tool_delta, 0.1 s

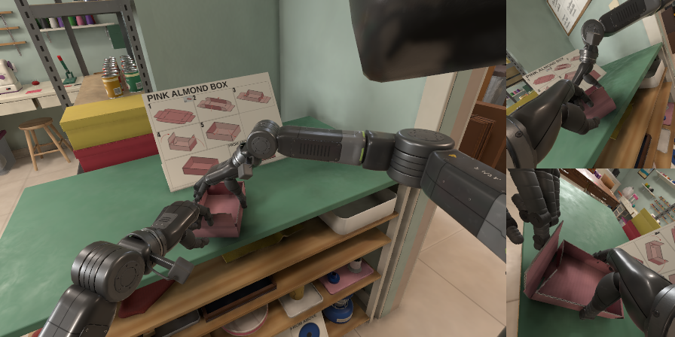R -116 439 549, -9 100 1, -97 -10 21, 96, tips 4 -13 120, 22 115 120, 6 111 124, -10 114 118, -27 99 105. L -127 406 420, 30 83 48, -23 55 -80, 13, tips 15 -27 125, 15 -66 126, 6 -43 74, -10 -40 66, -21 -40 59. Camera 1319, -4 52 85, 100 7 0

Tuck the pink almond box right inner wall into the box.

R501498506503499498499t497532503i500470509m500484502r499493502l500501500 L496476511492502498499t500500500i500499500m500500499r500500501l500500501
